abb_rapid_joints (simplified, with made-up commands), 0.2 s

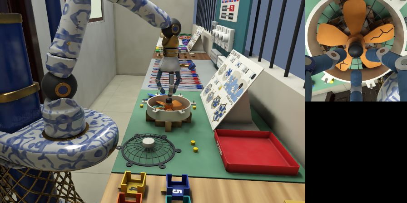R joints -52 15 -9 108 3 58 165, 355 290 939, 0 0 -100, -54 -84 0, 32, tips 0 -24 147, 20 12 147, -20 12 147. Torso joints 454. Base. Camera 613 -569 1256, -33 87 -38, 93 36 1
MoveAbsJ [-52.5,14.6,-9.3,107.6,2.8,57.8,165.0], v10, fine, tool0;
g_MoveTo 31.7;
Set_thumb [0.0,-24.0,146.8];
Set_index [20.5,12.2,146.5];
Set_middle [-20.5,12.0,146.7];
Set_torso [454.2];
Set_base [0.0,0.0,0.0];

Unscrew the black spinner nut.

MoveAbsJ [-52.5,14.5,-9.3,107.8,2.8,57.8,165.0], v10, fine, tool0;
g_MoveTo 31.9;
Set_thumb [0.0,-23.5,147.0];
Set_index [20.3,12.3,146.9];
Set_middle [-20.7,12.5,146.8];
Set_base [0.1,0.0,0.0];
